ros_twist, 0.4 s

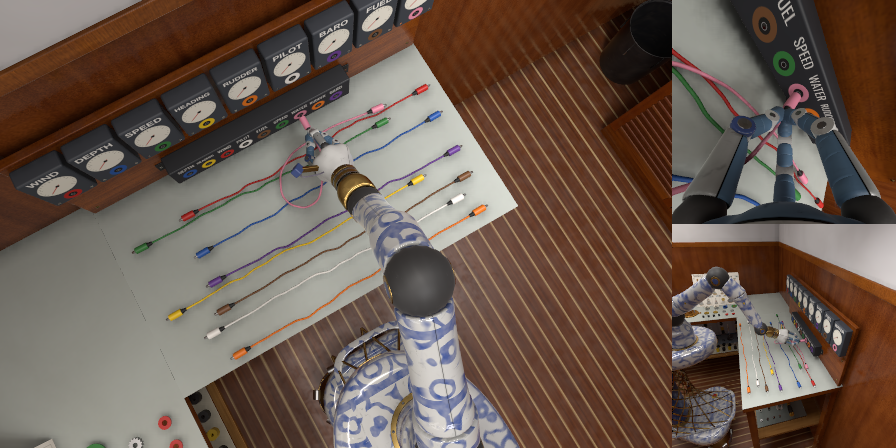R 717 -99 916, 87 2 -49, 27 -85 45, 0, tips 0 -7 148, 3 3 147, -8 6 149. Base. Camera 342 50 2018, 16 -9 -98, -50 -87 0

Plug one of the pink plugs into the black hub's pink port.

twist: {linear: {x: 0.001, y: -0.001, z: 0.000}, angular: {x: 0.00, y: 0.00, z: 0.00}}
gripper: {position: 0.000}
thumb: {thumb_x: 0.000, thumb_y: 0.000, thumb_z: 0.000}
index: {index_x: 0.000, index_y: 0.000, index_z: 0.000}
middle: {middle_x: 0.000, middle_y: 0.000, middle_z: 0.000}
cmd_vel: {linear: {x: 0.000, y: 0.000}, angular: {z: 0.000}}
